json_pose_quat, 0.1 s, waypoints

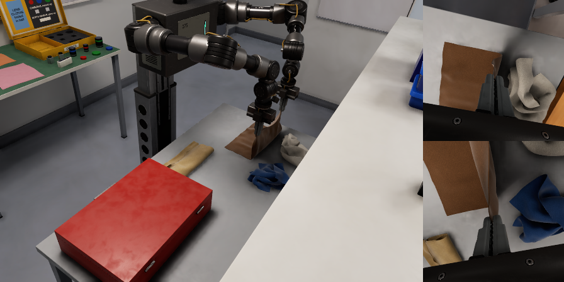R 546 -51 145, 0 0 -100, 100 5 0, 2. L 532 206 144, 0 0 -100, 100 5 0, 2. Base. Camera 1027 -1113 941, -45 66 -60, 80 60 7
{"right": {"position": [0.546, -0.051, 0.145], "rotation": [0.000, -0.689, -0.725, 0.000], "gripper": 0.002}, "left": {"position": [0.532, 0.206, 0.144], "rotation": [0.000, 0.690, 0.724, 0.001], "gripper": 0.002}, "base": [0.000, 0.000, 0.000]}

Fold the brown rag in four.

{"right": {"position": [0.506, -0.056, 0.135], "rotation": [0.001, -0.688, -0.726, -0.002]}, "left": {"position": [0.496, 0.204, 0.134], "rotation": [0.003, 0.691, 0.723, -0.001], "gripper": 0.001}}
